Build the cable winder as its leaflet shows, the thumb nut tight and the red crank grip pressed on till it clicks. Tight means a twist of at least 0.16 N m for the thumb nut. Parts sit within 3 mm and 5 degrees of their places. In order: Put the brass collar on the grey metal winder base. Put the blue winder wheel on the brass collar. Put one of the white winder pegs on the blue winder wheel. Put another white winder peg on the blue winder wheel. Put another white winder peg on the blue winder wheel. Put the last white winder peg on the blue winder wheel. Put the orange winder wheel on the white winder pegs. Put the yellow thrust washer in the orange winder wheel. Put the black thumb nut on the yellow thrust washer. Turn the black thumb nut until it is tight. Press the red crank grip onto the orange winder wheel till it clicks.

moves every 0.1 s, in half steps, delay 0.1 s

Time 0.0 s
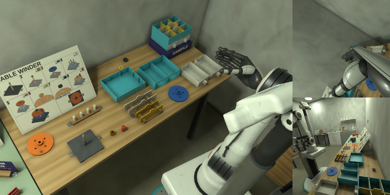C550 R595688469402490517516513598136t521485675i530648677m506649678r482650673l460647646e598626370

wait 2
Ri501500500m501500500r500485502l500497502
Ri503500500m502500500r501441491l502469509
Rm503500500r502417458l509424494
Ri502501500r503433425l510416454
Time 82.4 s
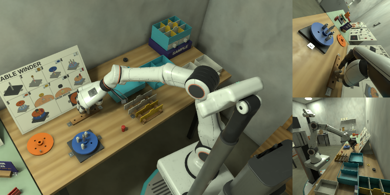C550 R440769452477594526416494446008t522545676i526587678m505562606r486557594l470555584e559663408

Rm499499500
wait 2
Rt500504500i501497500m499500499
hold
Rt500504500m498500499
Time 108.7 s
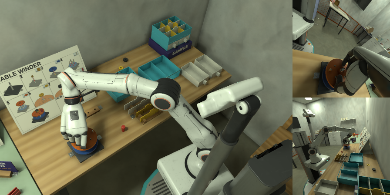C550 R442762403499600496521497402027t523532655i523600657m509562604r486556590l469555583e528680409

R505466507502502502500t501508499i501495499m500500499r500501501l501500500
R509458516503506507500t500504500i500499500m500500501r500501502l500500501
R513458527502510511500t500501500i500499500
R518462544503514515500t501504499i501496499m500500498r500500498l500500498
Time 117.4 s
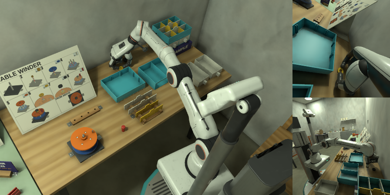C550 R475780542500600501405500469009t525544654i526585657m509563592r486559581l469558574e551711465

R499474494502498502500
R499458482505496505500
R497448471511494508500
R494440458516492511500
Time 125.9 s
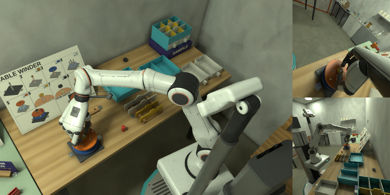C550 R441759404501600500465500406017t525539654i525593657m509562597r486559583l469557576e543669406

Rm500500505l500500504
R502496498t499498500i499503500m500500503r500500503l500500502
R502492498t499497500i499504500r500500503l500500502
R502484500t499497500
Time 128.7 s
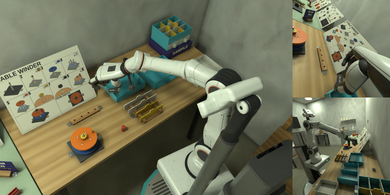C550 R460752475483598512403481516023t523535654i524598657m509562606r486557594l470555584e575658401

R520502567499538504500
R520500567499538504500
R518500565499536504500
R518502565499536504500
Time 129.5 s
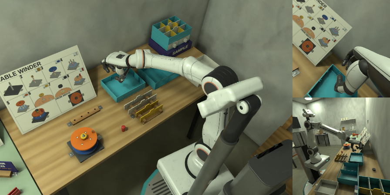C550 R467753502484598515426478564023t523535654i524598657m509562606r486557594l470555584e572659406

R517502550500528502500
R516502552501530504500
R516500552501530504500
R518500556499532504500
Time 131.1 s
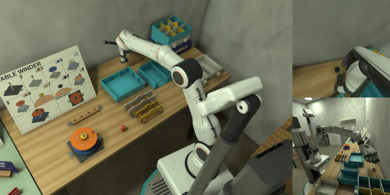C550 R480764551494600507516494599023t523535654i524598657m509562606r486557594l470555584e550677434

R511540539491528494500
R509534528493522495500
R506528520496514497500
R502518511498506498500
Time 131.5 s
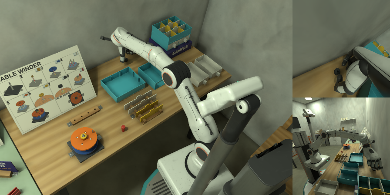C550 R482773559499600500534500594023t523535654i524598657m509562606r486557594l470555584e542693447

R501510504500502498500
R502506500
hold
hold
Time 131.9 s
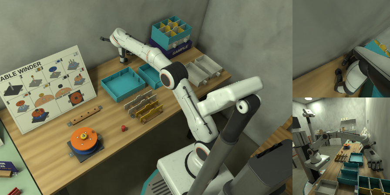C550 R482775560500600500535500594023t523535654i524598657m509562606r486557594l470555584e541695448

hold
R501500496
R499504496500502502500
R499508496
R500508498
R502508498
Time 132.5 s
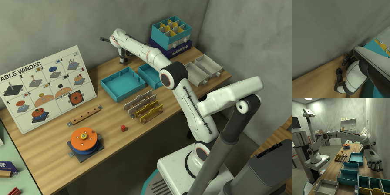C550 R482776559499600500536500593023t523535654i524598657m509562606r486557594l470555584e541695448

R502508498
R502510498
R502508498
R502508500
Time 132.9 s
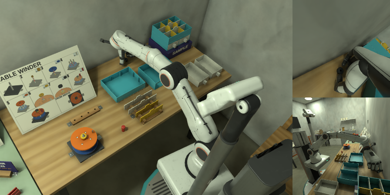C550 R482779559499600500536500593023t523535654i524598657m509562606r486557594l470555584e541695448

R502508500
R502508498
R502508498
R500508498
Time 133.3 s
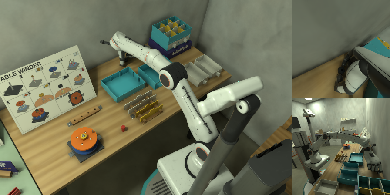C550 R482781559499600500536500593023t523535654i524598657m509562606r486557594l470555584e541696448

R502498498
hold
hold
hold
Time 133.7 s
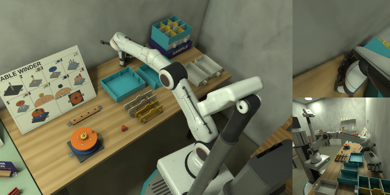C550 R482781559499600500536500593023t524535654i524598656m509562606r486557594l470555584e541695448

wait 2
Rt500501500
R500498500t501506500i501495500
hold
Ri501495500
Ri500495500
R502498498t500501500i500495500
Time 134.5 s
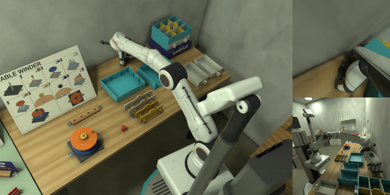C550 R482781559499600500536500593014t524541654i525591656m509562606r486557594l470555584e540696448

Rt500502500i500495500
Rt500503500i501495500
Rt500500499i500499499
Rt500502498i500498498m500500497r500501498l500501499
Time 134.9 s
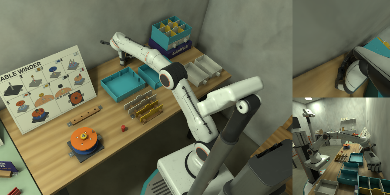C550 R482781559499600500536500593012t524542655i525588657m509562606r486557594l470555584e541696448

Rt501504498i501496498m500499495r500500496l501500496
Ri501495498r500500496l501501496
Rt501506499i501494498m500500495r500500496l501501496
R502496498t500506499m500500495r500500496l501501496
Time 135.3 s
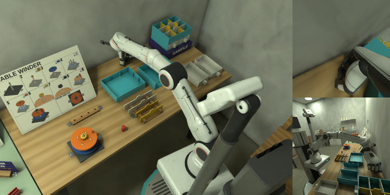C550 R482781559499600500536500593010t525542654i525587656m509561600r486557589l470556580e540696448

R502492498m500500496r500500496
R501486496502498500500m500500496r499501496l500501497
R500478490504496501500m500500496r499501496l500500497
R496466479506492503500m500500496r500501496l500501497
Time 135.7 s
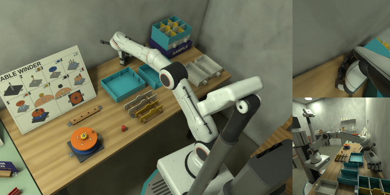C550 R482779558499600501535499594010t524543654i525587656m509562594r486557584l470558575e541693447

R494454466509486506500m500501496r500501497l500501497
R493444452513480507500
R489438441515474507500t501506498m500502498r499502498l500501499
R485440428515472507500
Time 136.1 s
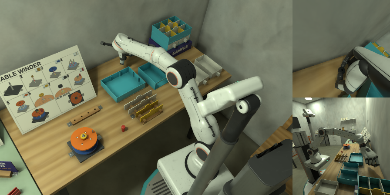C550 R479767549493599510521491597011t524543654i525587656m509563590r486559581l469559573e548678435

R485450422515470507500
R482460413513468505500r500502499
R479470408510468502500
R475478399506466501500
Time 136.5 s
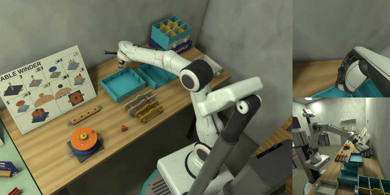C550 R475759533487597518501482598011t524543654i525587656m509564589r486561580l469559572e556668422

R473486397502466498500
R473490397501466496500
R475492397499466496500
R474490391499464496500
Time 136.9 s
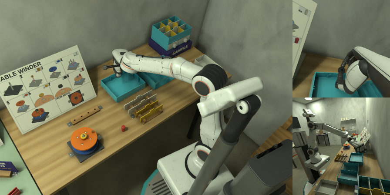C550 R469756507484597518472478593011t524543654i525587656m509564589r486561580l469559572e567660407

R473490395499464496500
R471492395499466496500
R471492395499466496500
R471492395499464496500
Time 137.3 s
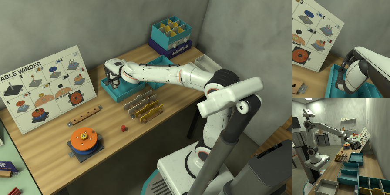C550 R463754484483597516448477582011t524543654i525587656m509564589r486561580l469559572e575657398

R471492395499464496500
R471492395499464496500
R471492395498464498500
R469492394496464497500
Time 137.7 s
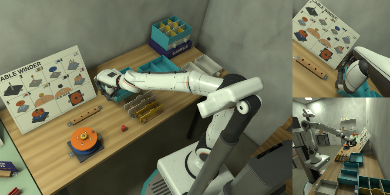C550 R458752463482597513430478568011t524543654i525587656m509564589r486561580l469559572e581657394

R470492392497464495500
R469490394497464495500
R469492394495464493500
R467492394494466491500
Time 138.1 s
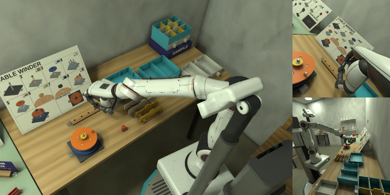C550 R451750437483598509412481544011t524543654i525587656m509564589r486561580l469559572e585656391

R467490396492466486500
R470490405493466484500
R471492409493468484500
R475494420492474486500
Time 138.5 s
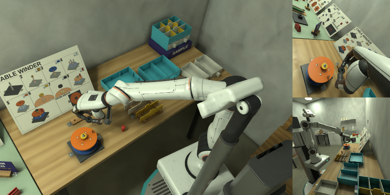C550 R446749416493600504403492522011t524543654i525587656m509564589r486561580l469559572e581656392

R480498437492478490500
R484504456493484493500
R491512474495490495500
R496512487
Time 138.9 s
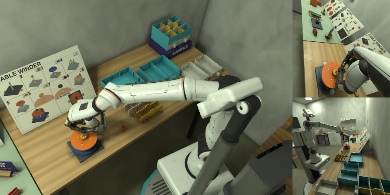C550 R443750406499600501401499510011t524543654i525587656m509564589r486561580l469559572e576657392

R499512496
R500508500
R502504502
R502500500
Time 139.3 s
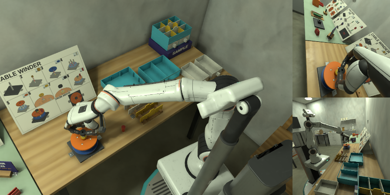C550 R443752405499600500400499509011t524543654i525587656m509564589r486561580l469559572e574657392

hold
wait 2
R500502502
R500506502
R500508502
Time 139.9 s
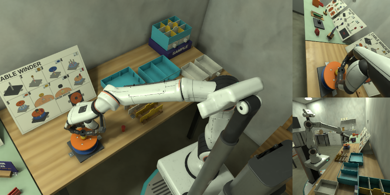C550 R442753405499600500400499509011t524543654i525587656m509564589r486561580l469559572e574657392

R502508500
R502506500
R502506500
R502506500
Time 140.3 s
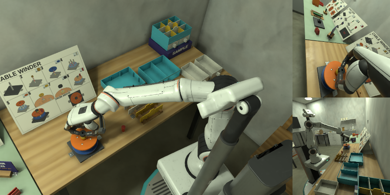C550 R442755405499600500400499510011t524543654i525587656m509564589r486561580l469559572e573657393

R502506500
R502504500
R502504500
R502498500
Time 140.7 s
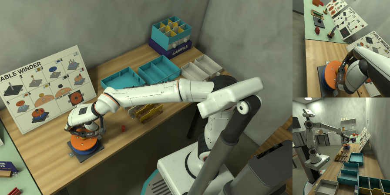C550 R442756405499600500400499510011t524543654i525587656m509564589r486561580l469559572e573657393

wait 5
Rt501503499i500497499
Rt500501500i500499500
Rt500499500i500501500
Rt500498500i500502500
Rt500498500i500502500
Rt500497500i500503500
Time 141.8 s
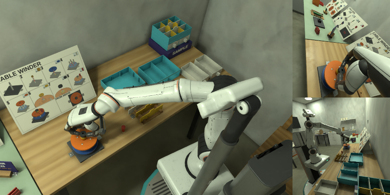C550 R442756405499600500400499510015t524540654i525590656m509564589r486561580l469559572e573657393

Rt499495500i499506500m500499505r500499502l500499502
Rt500497500m500498510r500499505l501497508
Rt500499500m500498511r500495507l500499506
Ri500501500m499500508r500498508l500499503
R500498500498498502500t500497500i500504500m499500506r500500505l500500502
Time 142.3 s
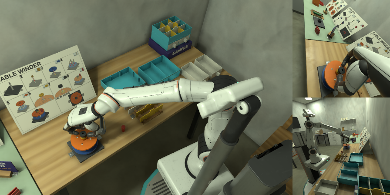C550 R442756405499600500400499510020t524537654i524595656m509562599r486558585l469557579e573657393

R502494500498496502500t498492506i498509506r500501505l501500502
R502490500499492504500t495489514i497514516l501500502
R502484500499486506500t498487519i498515519m500500501r500500503l500500502
R504480501497482506500t502483515i500513512r500499502l500500502
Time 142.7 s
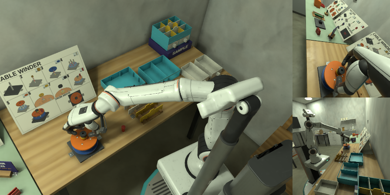C550 R442755405498600499400498506033t522529662i522606665m508562605r486558592l469557581e574657393

R504478501497480507500t501487507i500510505l500500502
R504480501497480507500
R504484501495484505500t499498500l501499501
R504490503497488504500t500499500l501499501
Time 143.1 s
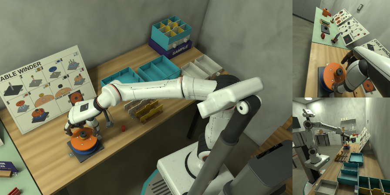C550 R442751405493600497401492490058t521512677i521622678m508562605r486557594l469557583e575657393

R504496503498494502500t500499500
R506500503498494502500
R507504503497488504500
R507506503497482506500
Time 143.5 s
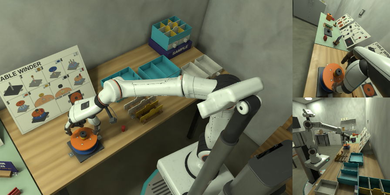C550 R443750405491599495402490483059t521511677i521622678m508562605r486557594l470556584e575657394

R509506506496476509500
R511506508494470511500
R511508508494468511500
R509508508494468511500
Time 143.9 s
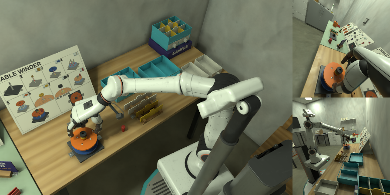C550 R444752407486598490408483465059t521511677i521622678m508562605r486557594l470556584e572658396

R509508508494468511500
R510508510494468511500
R510508510494466511500
R508508510494468509500
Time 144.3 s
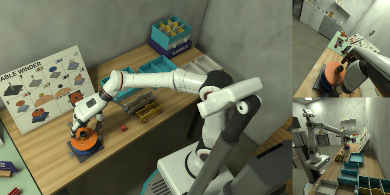C550 R445753408481597484419475447059t521511677i521622678m508562605r486557594l470556584e568659400

R509508508495470507500
R509508506495474507500
R507506505497484504500
R504502503498490502500
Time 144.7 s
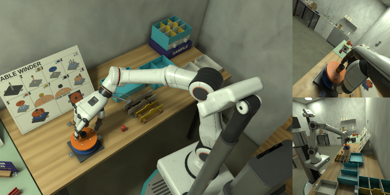C550 R447755409478595476435467431059t521511677i521622678m508562605r486557594l470556584e561661405

hold
hold
hold
R507500505
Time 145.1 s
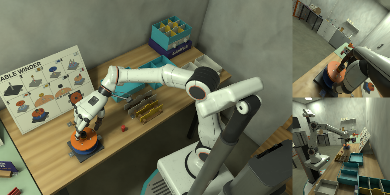C550 R447755409478594474439466429059t521511677i521622678m508562605r486557594l470556584e559662407

R512502512502500498500
R506500523
R496498532
R499500535
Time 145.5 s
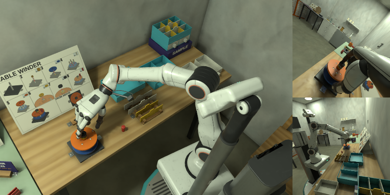C550 R447756413479594475439467428061t521511677i521626678m508562605r486557594l470556584e559663408

R512500535i500495500
R525498529i501493500
R533500519i502491500
R538500501i503492501
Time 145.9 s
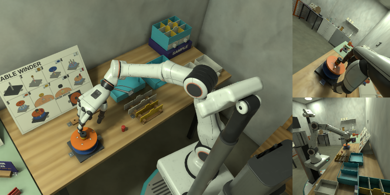C550 R449756420478594475438467429061t521511677i519625677m508562605r486557594l470556584e558663410

R537500487i503495501
R532498473
R521498467i502503500
R506498467i500504500
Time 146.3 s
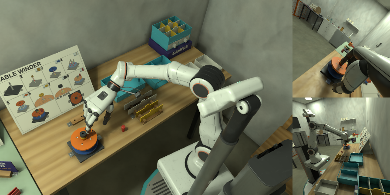C550 R457756416478594475438467429057t521511677i522616678m508562605r486557594l470556584e564661407

R494498468500498500500i499506500
R481500472i499508500
R471500480i499508499
R466498496i498508499
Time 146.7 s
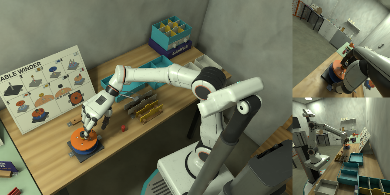C550 R453756410479595475439467428059t521511677i523621678m508562605r486557594l470556584e562661406

R468498510
R475498522
R486498530
R499498535i499497501
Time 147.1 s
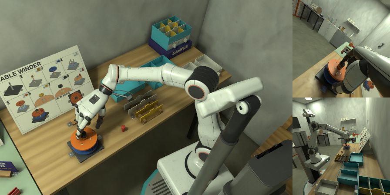C550 R447756413479595475439468428062t521511677i521627677m508562605r486557594l470556584e558663408

R510498532i500496501
R523498527i500493501
R533500519i501491501
R540500504i503490501
